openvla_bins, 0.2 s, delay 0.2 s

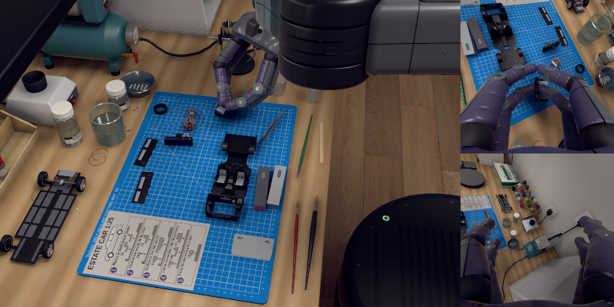R -162 -490 897, -65 76 8, -74 -65 13, 151, tips 22 -87 176, 22 87 176, -22 87 176, -22 -87 176. L 2 -103 1028, -45 86 24, -82 -51 28, 0, tips 22 7 176, 22 -10 176, -22 -12 176, -22 11 176. Camera 726, -2 -69 -72

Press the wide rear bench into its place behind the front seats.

128 128 128 128 128 128 255 128 128 128 128 128 128 128 128 128 128 128 128 128 124 123 128 128 128 0 128 127 128 128 129 128 128 129 128 128 128 128
